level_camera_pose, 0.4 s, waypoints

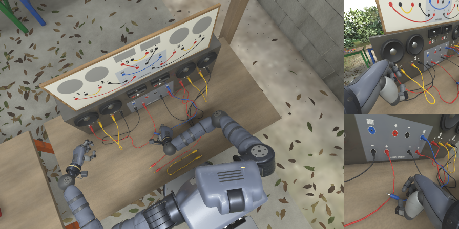R -87 1325 271, -39 92 8, 19 0 98, 11, tips 17 28 107, 17 66 108, 7 43 74, -10 40 66, -21 39 59. L -422 1150 156, 43 81 40, 26 31 -91, 12, tips 17 -28 106, 17 -66 108, 7 -44 74, -10 -40 66, -21 -39 60. Base. Camera 1355, 0 96 29, 100 0 0
R478831318461592508519500598011t500500500i500500500m500500500r500500500l500500500 L395788289543581540526531409012t500500500i500500500m500500500r500500500l500500500 B500500500

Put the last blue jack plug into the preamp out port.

R474840318461592508520500598012t500499500i501500499m500500499 L395788289543581540526531409011l501500500
